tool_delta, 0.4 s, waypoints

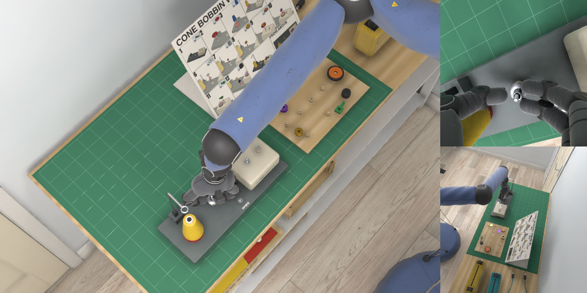R -113 1466 536, -14 99 1, 94 13 32, 18, tips 0 -20 159, 15 20 160, -15 20 160. Base. Camera 2366, -5 90 43, 100 6 0

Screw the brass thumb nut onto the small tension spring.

R501499483501500499502t500498500i500501500m500501500 B500500500
